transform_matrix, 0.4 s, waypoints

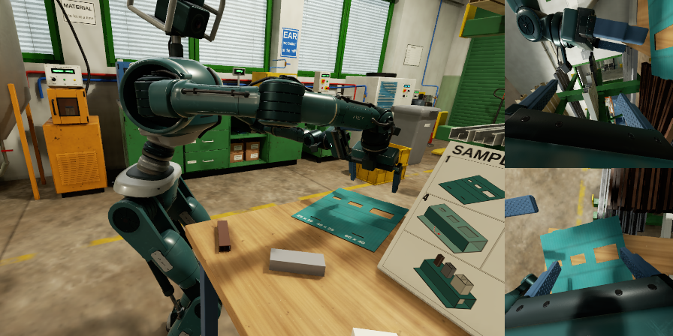R 639 -119 94, 26 33 -91, 77 -64 -1, 110. L 629 -16 181, 63 -77 11, 41 21 -89, 110. Base. Camera 307 -878 371, -3 95 -32, 100 5 4
right matrix: 0.590 0.765 0.258 0.639 0.692 -0.644 0.327 -0.119 0.416 -0.014 -0.909 0.094; gripper: 0.110
left matrix: -0.662 0.414 0.625 0.629 -0.600 0.208 -0.773 -0.016 -0.450 -0.886 0.111 0.181; gripper: 0.110
base: 0.000 0.000 0.000

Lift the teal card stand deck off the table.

right matrix: 0.590 0.765 0.258 0.639 0.692 -0.644 0.327 -0.118 0.416 -0.014 -0.909 0.086; gripper: 0.070
left matrix: -0.662 0.415 0.624 0.628 -0.598 0.210 -0.774 -0.016 -0.452 -0.885 0.109 0.181
